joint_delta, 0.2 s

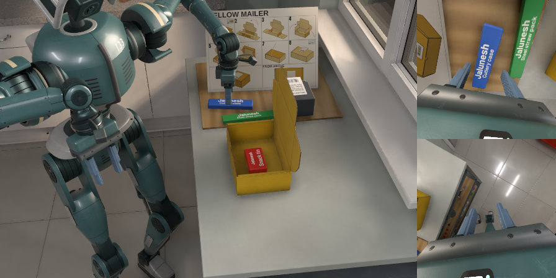R joints 128 55 -108 129 -80 83 -108, 379 -198 280, 26 -1 -96, -1 -100 1, 44. L joints 85 125 -111 135 -106 70 -129, 164 450 63, 0 -1 -100, 63 -78 1, 68. Torso joints 436. Base. Camera 1143 -584 1056, -56 52 -64, 71 70 -5

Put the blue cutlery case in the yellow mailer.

L498493489483497486489497 B500500500
